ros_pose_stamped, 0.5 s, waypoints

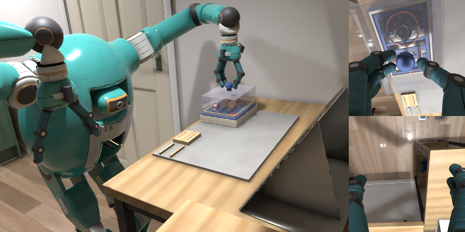R 311 -295 161, 0 0 -100, 0 100 0, 126, tips 0 -75 146, 12 74 147, -12 74 147. L 405 348 139, -1 1 -100, 97 -25 -1, 33, tips 0 25 145, 12 -25 147, -12 -25 147. Base. Camera 878 -652 437, -56 75 -35, 82 57 -8
right_pose: {position: {x: 0.3110, y: -0.2949, z: 0.1610}, orientation: {x: 0.000, y: 1.000, z: 0.000, w: 0.001}}
right_gripper: {position: 0.1261}
right_thumb: {thumb_x: 0.0000, thumb_y: -0.0749, thumb_z: 0.1456}
right_index: {index_x: 0.0115, index_y: 0.0736, index_z: 0.1467}
right_middle: {middle_x: -0.0115, middle_y: 0.0736, middle_z: 0.1467}
left_pose: {position: {x: 0.4046, y: 0.3478, z: 0.1387}, orientation: {x: -0.790, y: -0.613, z: 0.000, w: 0.007}}
left_gripper: {position: 0.0328}
left_thumb: {thumb_x: 0.0000, thumb_y: 0.0249, thumb_z: 0.1453}
left_index: {index_x: 0.0115, index_y: -0.0250, index_z: 0.1466}
left_middle: {middle_x: -0.0115, middle_y: -0.0251, middle_z: 0.1466}
base: {forward: 0.0000, left: 0.0000, turn_left: 0.000}

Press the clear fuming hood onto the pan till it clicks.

right_pose: {position: {x: 0.3110, y: -0.2949, z: 0.1611}, orientation: {x: 0.000, y: 1.000, z: 0.000, w: 0.001}}
left_pose: {position: {x: 0.4045, y: 0.3479, z: 0.1613}, orientation: {x: -0.790, y: -0.613, z: 0.000, w: 0.007}}
left_gripper: {position: 0.0341}
left_thumb: {thumb_x: 0.0000, thumb_y: 0.0258, thumb_z: 0.1453}
left_index: {index_x: 0.0115, index_y: -0.0246, index_z: 0.1464}
left_middle: {middle_x: -0.0115, middle_y: -0.0258, middle_z: 0.1465}
